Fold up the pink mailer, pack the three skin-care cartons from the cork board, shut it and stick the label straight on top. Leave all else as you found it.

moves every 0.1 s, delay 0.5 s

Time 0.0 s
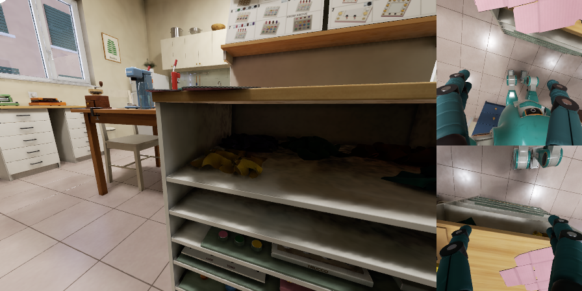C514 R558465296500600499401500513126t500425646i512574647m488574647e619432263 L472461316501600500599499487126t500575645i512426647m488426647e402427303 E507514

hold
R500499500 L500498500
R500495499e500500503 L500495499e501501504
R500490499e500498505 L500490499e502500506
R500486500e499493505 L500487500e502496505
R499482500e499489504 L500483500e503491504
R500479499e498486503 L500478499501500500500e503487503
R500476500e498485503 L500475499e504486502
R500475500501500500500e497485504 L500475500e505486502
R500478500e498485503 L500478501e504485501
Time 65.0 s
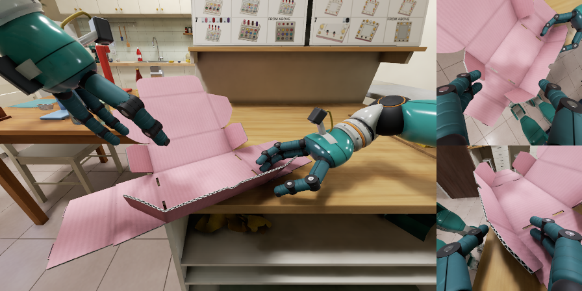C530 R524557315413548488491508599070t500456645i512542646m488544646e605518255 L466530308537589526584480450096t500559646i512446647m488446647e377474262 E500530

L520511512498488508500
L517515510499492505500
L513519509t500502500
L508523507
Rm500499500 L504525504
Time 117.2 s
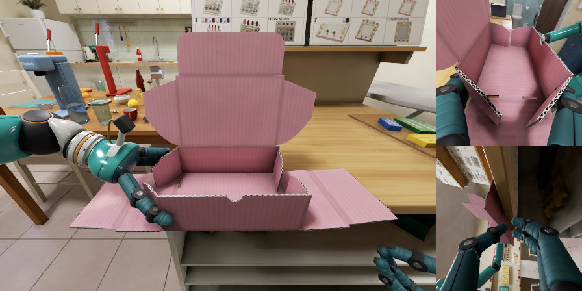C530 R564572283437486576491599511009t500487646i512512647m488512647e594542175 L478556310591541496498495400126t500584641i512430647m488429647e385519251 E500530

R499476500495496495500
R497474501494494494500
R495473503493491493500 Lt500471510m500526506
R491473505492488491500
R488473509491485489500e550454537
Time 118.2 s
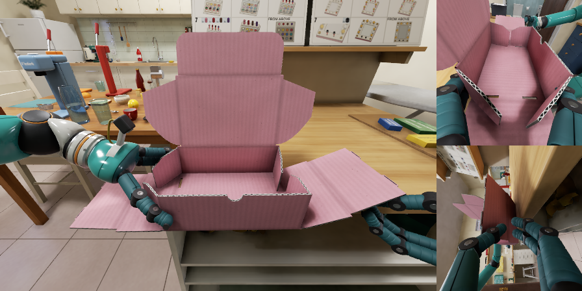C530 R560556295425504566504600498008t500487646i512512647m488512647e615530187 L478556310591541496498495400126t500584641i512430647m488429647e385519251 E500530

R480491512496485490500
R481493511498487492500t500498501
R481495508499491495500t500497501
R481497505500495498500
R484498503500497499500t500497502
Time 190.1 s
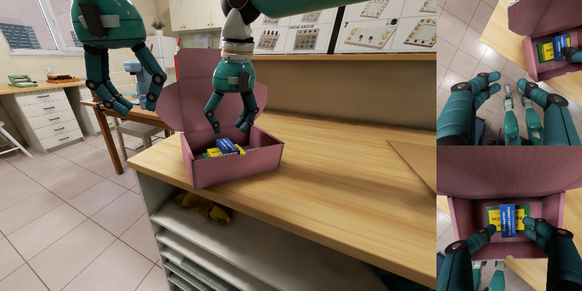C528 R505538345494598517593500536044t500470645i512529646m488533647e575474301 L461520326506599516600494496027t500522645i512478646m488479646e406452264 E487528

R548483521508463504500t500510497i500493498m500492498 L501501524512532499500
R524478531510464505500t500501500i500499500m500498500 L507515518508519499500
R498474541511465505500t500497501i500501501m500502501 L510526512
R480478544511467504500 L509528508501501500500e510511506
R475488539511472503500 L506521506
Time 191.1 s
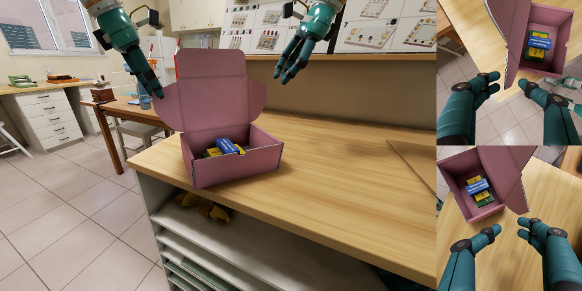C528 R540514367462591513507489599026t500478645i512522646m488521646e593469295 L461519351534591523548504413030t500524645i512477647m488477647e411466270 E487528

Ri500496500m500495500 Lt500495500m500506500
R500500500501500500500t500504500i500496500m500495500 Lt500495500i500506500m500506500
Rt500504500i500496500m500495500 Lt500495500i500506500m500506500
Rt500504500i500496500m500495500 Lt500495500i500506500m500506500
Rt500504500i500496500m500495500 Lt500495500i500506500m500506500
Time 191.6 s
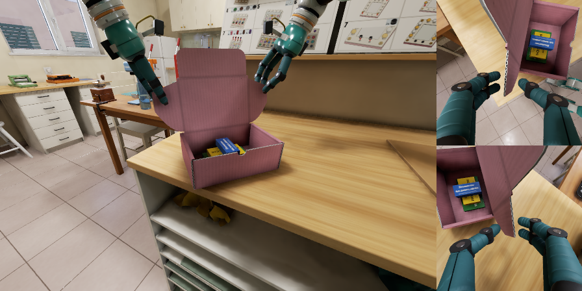C528 R529521376456589512487481597029t500477645i512522646m488522647e581474300 L462523352534591523548505412029t500523646i512478647m488478647e412467270 E487528

Rt500504500i500496500m500495500 Lt500495500i500506500m500506500
Rt500504500i500496500m500495500 Lt500495500i500506500m500506500
Rt500504500i500495500m500495500 Lt500495500i500506500m500506500
Rt500504500i500495500m500494500 Lt500495500
Rt500504500i500495500 Lt500496498i500504498m500504498
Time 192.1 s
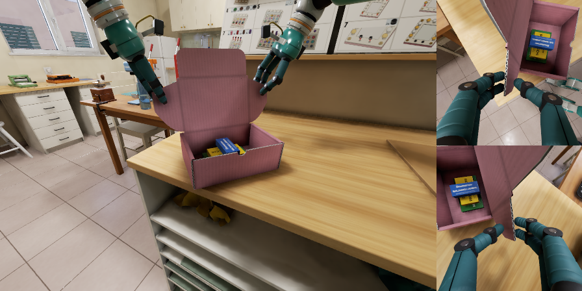C528 R529522377457589513487480597015t500483645i512516646m488515647e581475300 L462523352534591523548505413012t500515645i512487647m488486647e412467270 E487528

Rt500499500i500495500m500499499 Lt500491495i500508496m500508496
Rt500501500i500499500m500497499 Lt500485491i500512493m500512493
Rt500506497i500496498m500493497 Li500512494m500512494
Rt500513494i500493496m500489495 Lt500484492i500513494m500512494
Rt500516492i500490495m500486494 Lt500485493
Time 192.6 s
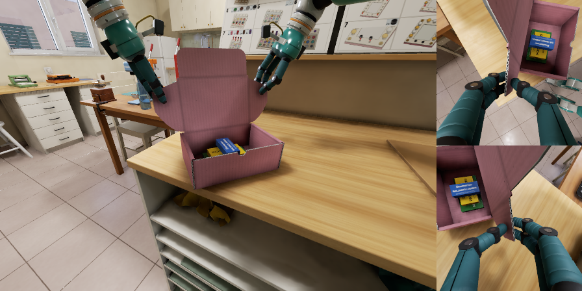C528 R529522377457589513487480597004t500488645i512510647m488509647e581475300 L462522352534591523548505413000t500510646i512493648m488493648e412467270 E487528

hold
hold
hold
R501499496498506498500 L501499496498494501500
R502498492495512497500 L504498493497487501500
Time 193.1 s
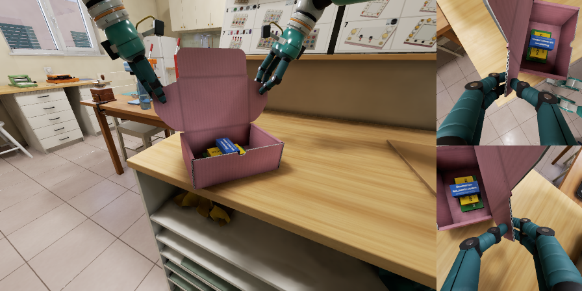C528 R529522376456589513487480597001t500489645i512507646m488507647e581475300 L462523352534591523548504412000t500509645i512494647m488494646e412467270 E487528

R502497488493518496500 L507498489496480501500
R501497485491523497500 L509498487495475500500
R500498483490526500500e515491494 L512498485496472498500
R499498481490528503500 L514498485497470496500i500510495m500514494
R497499480490528506500 L516500486499469494500
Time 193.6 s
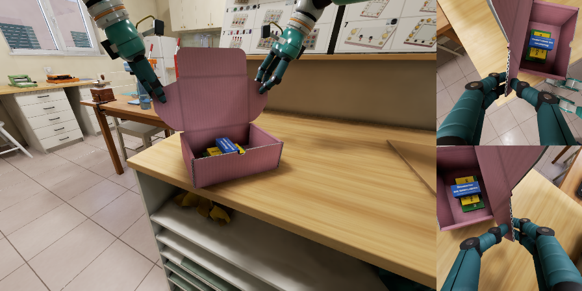C528 R529522376457589513488480597000t500490644i512506646m488506647e582475299 L463523352533591523549504413000t500509645i512494647m488494646e412467270 E487528

R495502480491528510500 L517502487502469492500
R494503481495529513500 L518503487505469491500
R493505481498530514500 L519505488507469490500
R493506482500528515500 L518507490510471489500
R492508484502526517500 L516508492512474489500
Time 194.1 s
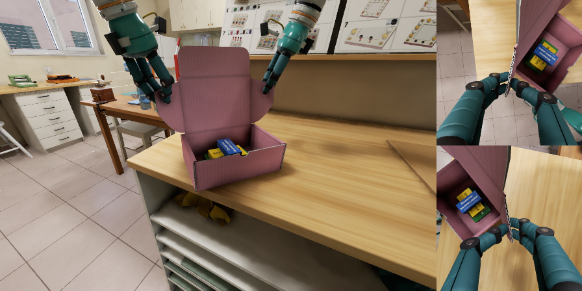C528 R530521368466593514531497595000t500491644i512505645m488506647e590471297 L467522345522593529584497446000t500509645i512495646m488493647e410460268 E487528

R492508486504523518500 L515509494514477490500
R493508487505520517500 L515509496515479490500
R494507488506517515500 L513507496514482492500
R495507490506514512500 L511507496513486495500m500511496
R497508490505509510500 L509508495511491497500
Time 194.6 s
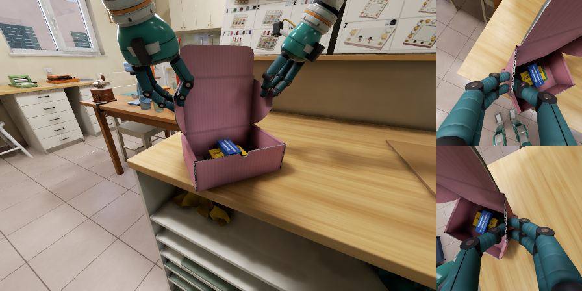C528 R528523358457586527574516566000t500490645i512505645m488505646e605471289 L475523339515586549599484498000t500509645i512495646m488494646e408455267 E487528

R500510490504505508500t500516492i500493497m500490495e509508491 L507510493508495497500
R501511490502501506500 L505511492505499497500
R502512491500498505500 L504513491503501497500e498511500
R502513492499497504500 L504513492502502497500
R502515493498497503500i500494499 L504515493501503497500t500483491i500508497m500512494
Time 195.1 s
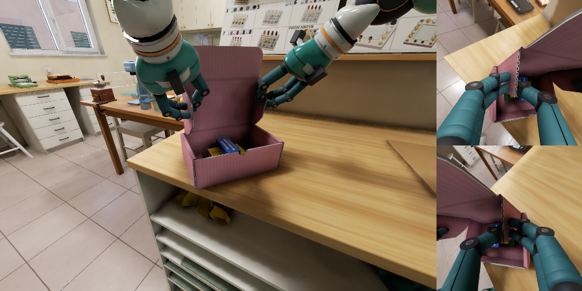C528 R525526352450569552586533539000t500489645i512505645m488505646e615475280 L482526336505569572590466526000t500510646i512495646m488494646e412462270 E487528

R502516494498496503500 L503516493501504497500
R502516496499495502500 L502516494501505498500
R503516497500494500500 L501516495500507500500
R503515498501494498500 L500515496499508501500
R502510499500495498500 L500511498
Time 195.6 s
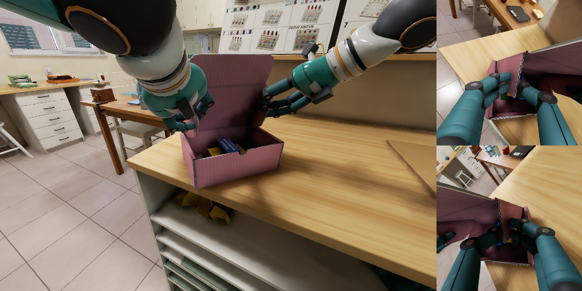C528 R526531347444562556583541538000t500489645i512505644m488506646e620477276 L484531332505562578587459526000t500510646i512496645m488493647e413468271 E487528

L500506500
R499502502
L500502501499501500500
Lt500482490i500508498
hold
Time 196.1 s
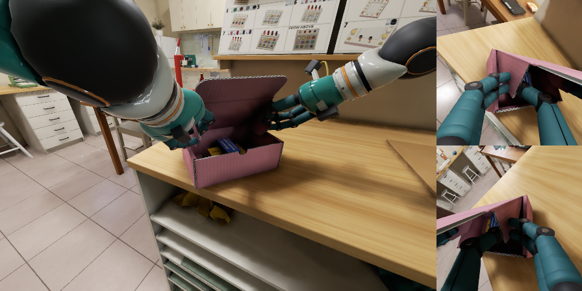C528 R528537344439561551579542544000t500489645i512505645m488506646e621478274 L485538328513561578589458518000t500510646i512495645m488493647e409473269 E487528

R499502501500499499500 L500502501499502501500
R500502501502497494500 L498502500497504505500
R502502502503495489500 L497502500495505510500
R503501503504494487500 L496501500494506512500e509479503
R503501503504494487500t500513494i500495499m500492497 L496501500494507511500e508479502
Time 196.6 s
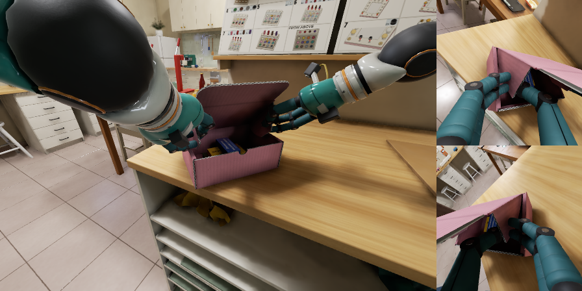C528 R528538344438561550578542546000t500489645i512505645m488506646e621478274 L485539328514561578589458517000t500510646i512495645m488493647e409474269 E487528

R502501502502496491500t500504498i500498499m500497499 L497501500496505507500
Rt500499500i500501500m500501500
Rt500497500i500502500m500502500
Rt500497500i500503500m500503500
Rt500496500i500504500m500504500
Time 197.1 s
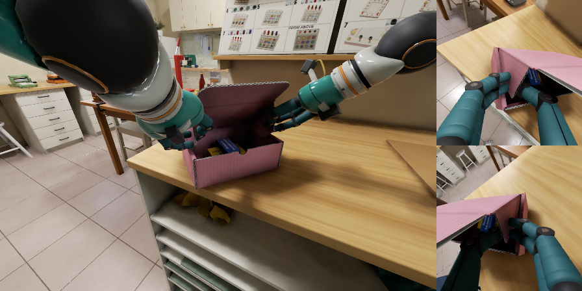C528 R529538344444567549580528553000t500490645i512506645m488506646e620476275 L483539327510567573595472513000t500510645i512495646m488493647e411468270 E487528

Rt500488500i500515501m500516500
Rt500490500i500516501m500518499 Li500507498
R500500501i500512501m500513500
Rm500505500
Ri500501500
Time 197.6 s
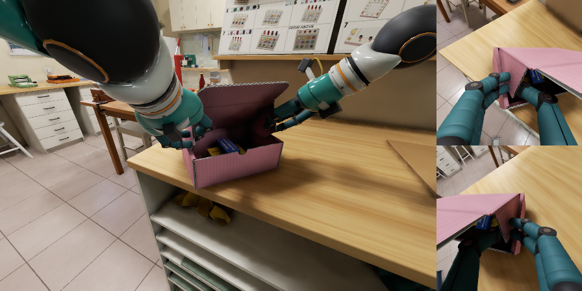C528 R530539345447569549580523555005t500487645i512508645m488508646e619475276 L483539327509569572597476510000t500510645i512495646m488494646e413465270 E487528

Rm500499500
R501499500
R504495496
R508488492
R514481488
R518476487t500495500i500505500m500504500
R517481494t500487500i500513500m500513500
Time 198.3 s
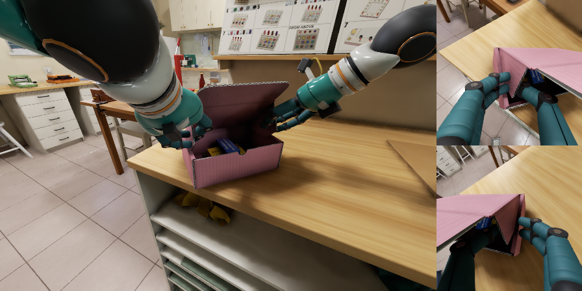C528 R530539345447569549580523555030t500476645i512523646m488524646e619475276 L483539327509569572597476510000t500510645i512495646m488494646e413465270 E487528

R516489504498501500500t500483500i500517500m500517500
R517492511490510502500t500486500i500514500
R519490515481521505500m500508500
R515486516475529506500e491490510
R511483517473534506500 Lt500481490i500506499
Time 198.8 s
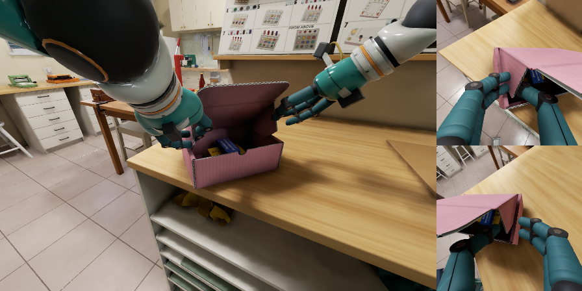C528 R534533341447570549580523555030t500476645i512523646m488524646e624468270 L483539327509569572597476510000t500510645i512495646m488494646e413465270 E487528

R504479518474537505500
R498479517475538503500
R494478516478539502500
R492478516480541501500
R491478516482542500500
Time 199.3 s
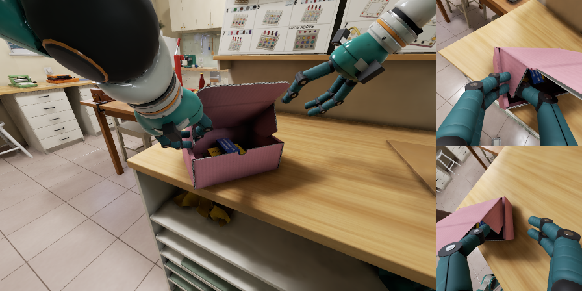C528 R545525345455578544589538525065t500458645i512540646m488540646e623463270 L483539327509569572597477510000t500510645i512495646m488494646e413465270 E487528

R492479515484541498500
R494483513488534497500
R495487509493525498500
R497493505497514499500
R500498502499505499500
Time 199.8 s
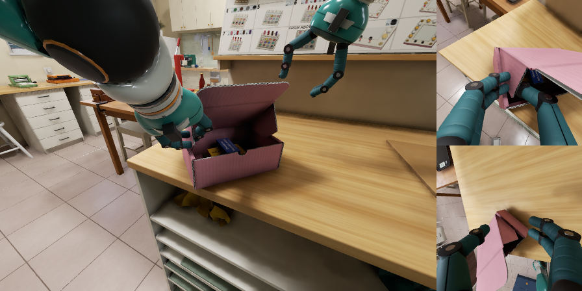C528 R544514354476592530574537445066t500458645i512541646m488541646e610460283 L483539327509569572597477510000t500510645i512495646m488494646e413465270 E487528

R500501500
hold
hold
Rt500495501i500505501m500505501
Rt500484503i500515503m500515503
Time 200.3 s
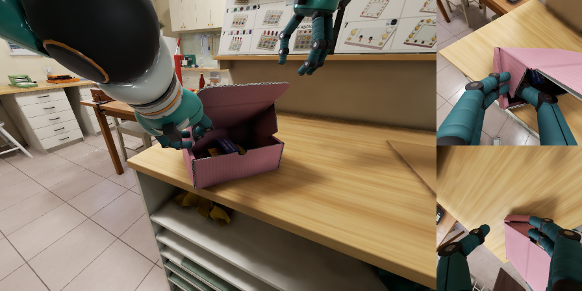C528 R542506359492598520534521409066t500458645i512541646m488541646e595456292 L483539327509569572597477510000t500510645i512495646m488494646e413465270 E487528

Rt500474502i500522502m500525502
Rt500473499i500528499m500524500
Rm500518498
Rt500491498m500511498
Rt500496499
Rm500503499
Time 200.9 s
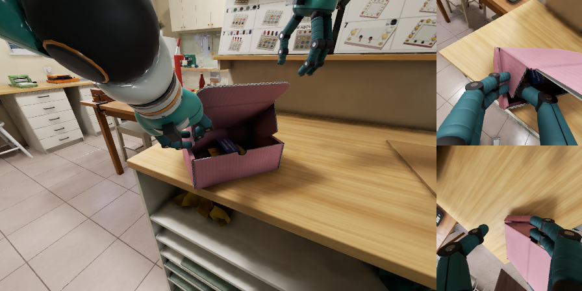C528 R541506359493598519534521408076t500453647i512546648m488546648e595456292 L483539327509569572597477510000t500510645i512495646m488494646e413465270 E487528

R498501502t500504500i500496500m500497500
R489504508501500500500t500505500m500496500
R478509514502500501500i500496500e481502510
R468512519503500501500t500501500i500499500m500500499
R462513521504500501500t500506502i500495501m500496501
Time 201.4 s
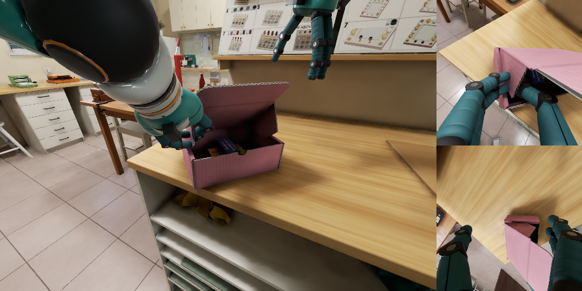C528 R541506359493598519534521408126t500425646i512573647m488573647e595456292 L483539327509569572597477510000t500510645i512495646m488494646e413465270 E487528

R458512516505500502500t500501500i500499500m500499500
R456513509505500502500t500508502i500494502m500494502
R455512500505500502500t500500499i500499500m500499500
R454510492505500502500t500506501i500495501m500494501
R456511487505501502500t500498499i500502499m500502499 Lt500480489m500511495
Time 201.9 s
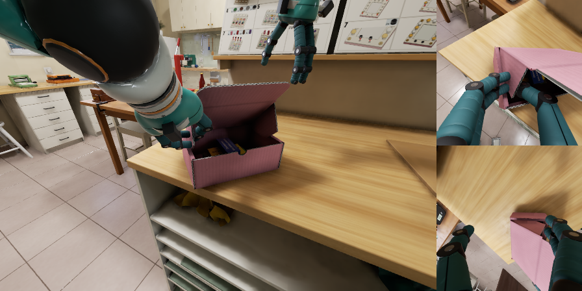C528 R533509365492597522534523409122t500430646i512569647m488569647e587457296 L483539327509569572597477510000t500510645i512495646m488494646e413465270 E487528

R458512485504501502500t500496499i500504499
R467511486503500501500
R477510488503499501500i500503499m500502499
R491511489
R500511490 Lt500485493i500505499m500508497
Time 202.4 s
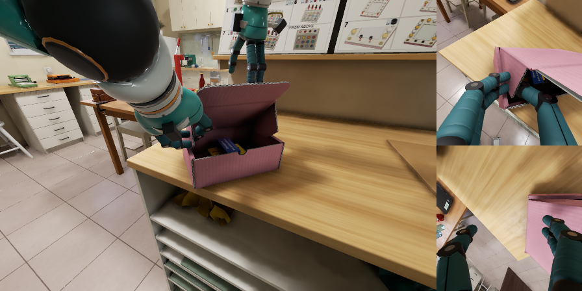C528 R510515368489595530533532411113t500435647i512564648m488565648e572461301 L483539327509569572597477510000t500510645i512495646m488494646e413464270 E487528

R503507495 Lt500495498i500502500m500503499
R501502499 Lt500501500i500499500m500499500
Lt500502500i500498500m500498500
Lt500503500i500497500m500497500
R500500500 Lt500504500i500496500m500496500
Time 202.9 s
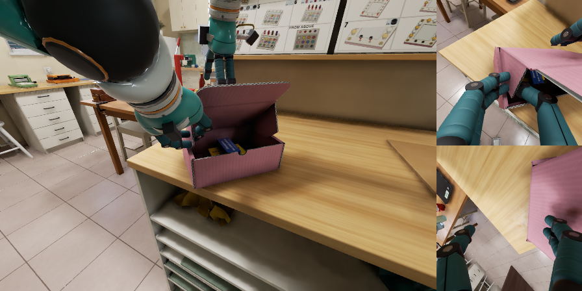C528 R494521361487593535532537413119t500431646i512568647m488567647e566463302 L483539327509569572597477510000t500510645i512494646m488494646e413464270 E487528

Lt500512500i500485500m500487500
Li500485500m500487500
Li500488500m500489500
Rm500501500
hold
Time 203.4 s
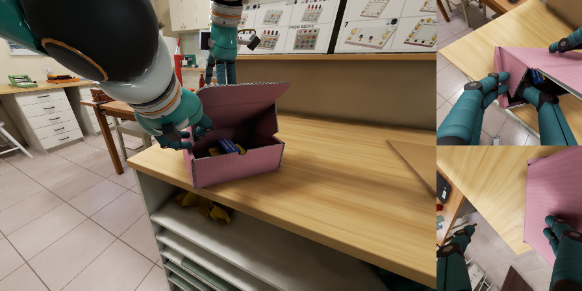C528 R495523359487593535532537413120t500431646i512568647m488568647e567464302 L483539327509570571597476510003t500513646i512492647m488491647e412465270 E487528

hold
Rm500502499
hold
L500500499
Ri500501499 L500495495
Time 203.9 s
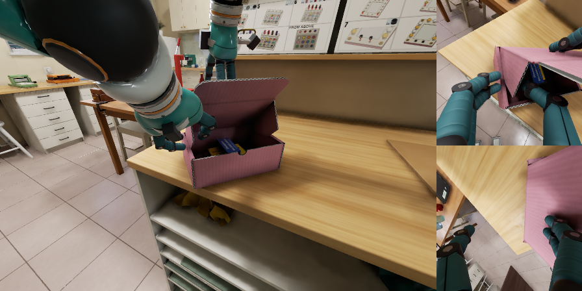C528 R495523359487593535532537413120t500431646i512568647m488567647e567464302 L483539327509570571597476510030t500524646i512477647m488478647e412465270 E487528

L499488489
L498480481
Ri500501500m500503499 L497477478
L498484485
hold
L500500500
hold
L498500499498499499500t500495500i500505500m500505500
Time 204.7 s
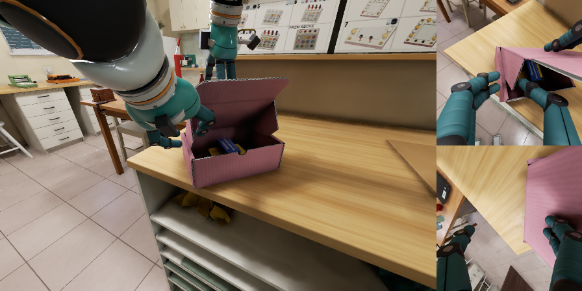C528 R495523359487593535532537413120t500431646i512568646m488567647e567464302 L482534323509569571597476510030t500524646i512477647m488477647e410461269 E487528

L488499494490497492500t500496499i500503499m500503499e481493488
R500502499 L477499490482495484500t500491497i500507498m500506498e463490476
R502506495500501500500m500503500 L470501492476494479500t500497499i500502499m500501499e458491470
R504512490 L470505497473493478500t500493498i500505499m500505499e464497473
R505514490 L476506510473492479500t500502501i500500501m500500501e475512484
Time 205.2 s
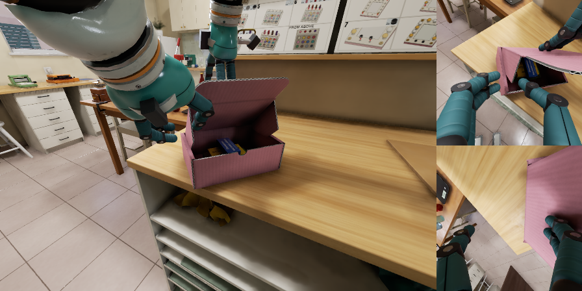C528 R495523359487593535532537413120t500431646i512568646m488568646e567464302 L482530319509569571597476510030t500524646i512477647m488477647e409458268 E487528

R504514492 L483508520474492481500t500497500i500502500m500502500e486532495
R503515494 L489514523487497477500t500503501i500498501m500498501e483547491
R502515495m500502499 L494518523506502470500t500502501i500499501m500499501
R502516495 L496523521517502468500
R501514497 L501524516519501470500
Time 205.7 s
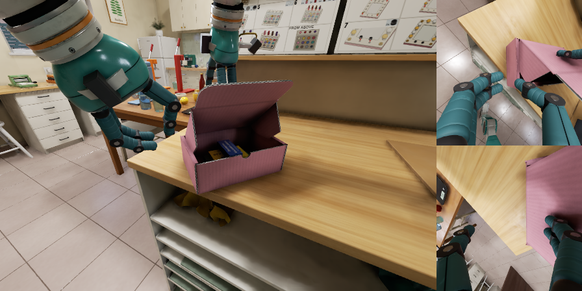C528 R496525357487593535531537413120t500431646i512568647m488568647e569465302 L470531315526585546585458530018t500517644i512482645m488482645e393456257 E487528

R500511499 L506524513518501473500
R500511499m500501500 L507522510516501477500
R500511499 L504513505510500486500
R500510499m500499500
R500507499
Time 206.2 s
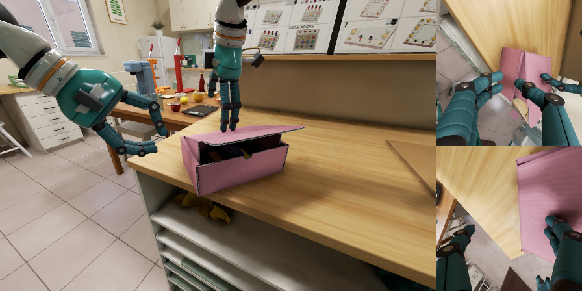C528 R497532354488593534531536412121t500431646i512568647m488569647e571467302 L466538327562569537558427537019t500518645i512482647m488482647e383480249 E487528

R500505500m500499500
hold
Rm500500501
hold
hold
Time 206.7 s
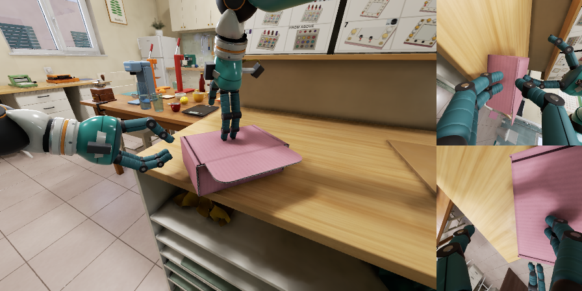C528 R498537353488593534531537412121t500431646i512568646m488569646e571470302 L467546331580536548531407519020t500519645i512482647m488482647e386512238 E487528

L500499501
hold
L500499501
hold
hold
L502500499500499500500
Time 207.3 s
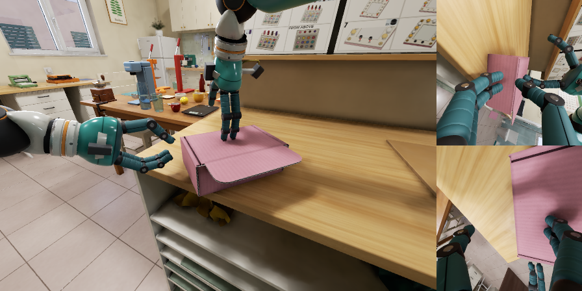C528 R497537353488593533532536412120t500431646i512568647m488568647e571470302 L468546331580536548531407519020t500519645i512482647m488482647e386512238 E487528

R500506501 L512501492500497500500
R500507501 L521502486500495500500
L519502491
Rm500499500 L513501499
L509501504500500500500
R499507501503501500500 L508500505
L505500503
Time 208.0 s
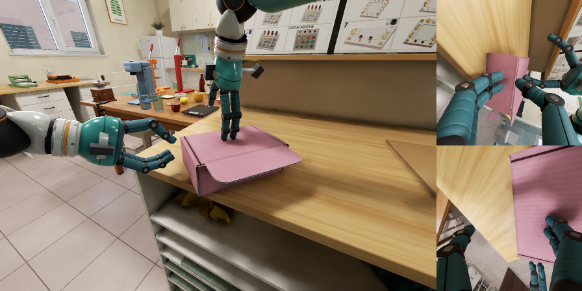C528 R498537353488593533532536412120t500431646i512568646m488568647e571470302 L470546330579536550531407519020t500519645i512482647m488482647e385511238 E487528

hold
Ri500500501
hold
hold
Ri500499500 L501503501
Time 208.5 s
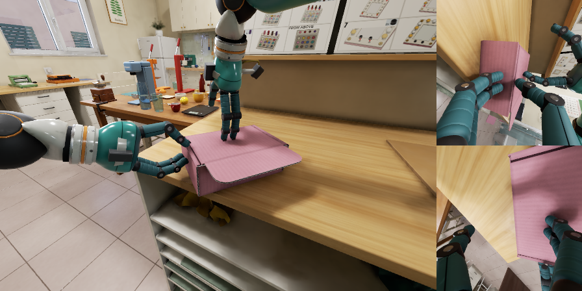C528 R498537353488594533531535412120t500431646i512568646m488568646e571470302 L477547328577536552530407520019t500519645i512482647m488482646e386507242 E487528

L500507500
R500507501 L500511500
Rm500500501 L500511501
R500507501m500500501 L500510501
hold
Lt500495499
Lt500493499
